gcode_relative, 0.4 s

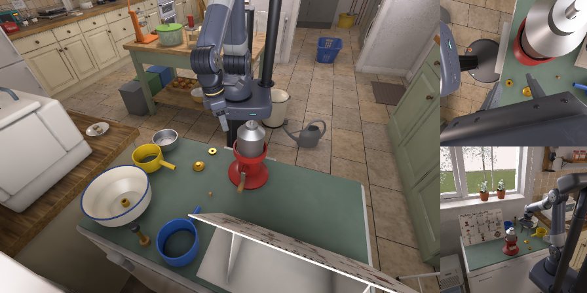R 418 -20 208, -5 19 -98, 97 26 0, 54. Base. Camera 991 58 645, -71 -12 -69, -12 99 -5

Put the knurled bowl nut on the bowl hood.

G91 G1 X-13.5 Y-22.0 Z-48.0 A-4.0 B-1.2 C15.3 S50.9
